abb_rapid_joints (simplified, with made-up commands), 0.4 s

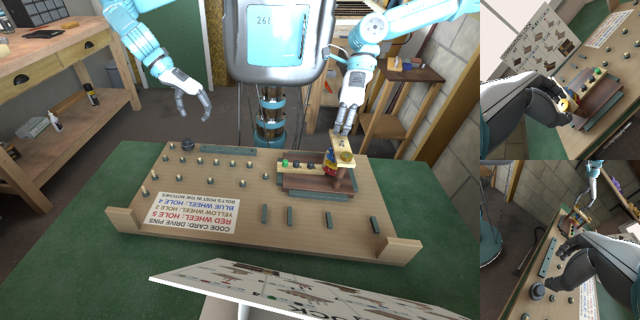R joints 71 62 -79 104 103 -55 -48, 436 -222 940, 0 0 -100, 18 98 0, 52, tips 15 13 124, 24 80 125, 7 80 125. L joints 92 51 -106 121 41 -62 77, 474 184 949, -1 0 -100, -99 15 1, 30, tips 15 -24 124, 24 -69 125, 7 -69 125. Torso joints 344. Base. Camera 1029 8 1306, -74 -12 -66, -14 99 -3
T_ROB_R: MoveAbsJ [70.8,61.6,-78.8,104.1,102.9,-54.5,-47.9], v10, fine, tool0;
T_ROB_R: g_MoveTo 52.2;
T_ROB_R: Set_thumb [15.1,13.0,124.5];
T_ROB_R: Set_index [23.9,80.1,125.1];
T_ROB_R: Set_middle [6.5,80.3,125.4];
T_ROB_L: MoveAbsJ [91.9,51.5,-106.1,121.1,41.1,-62.0,77.0], v10, fine, tool0;
T_ROB_L: g_MoveTo 30.1;
T_ROB_L: Set_thumb [15.2,-23.9,124.3];
T_ROB_L: Set_index [24.3,-68.9,125.0];
T_ROB_L: Set_middle [6.8,-69.2,125.0];
Set_torso [344.2];
Set_base [0.0,0.0,0.0];

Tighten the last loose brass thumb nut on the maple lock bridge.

T_ROB_R: MoveAbsJ [70.9,61.7,-78.7,104.2,102.9,-54.6,-47.8], v10, fine, tool0;
T_ROB_R: g_MoveTo 52.3;
T_ROB_R: Set_thumb [15.3,12.1,124.4];
T_ROB_R: Set_index [23.9,80.3,125.1];
T_ROB_L: MoveAbsJ [88.7,34.5,-101.3,113.6,47.8,-99.0,123.0], v200, fine, tool0;
T_ROB_L: g_MoveTo 29.5;
T_ROB_L: Set_thumb [15.7,-24.2,123.5];
T_ROB_L: Set_index [24.2,-68.2,125.0];
T_ROB_L: Set_middle [6.8,-69.0,124.9];
Set_torso [343.3];
Set_base [0.2,0.0,0.0];
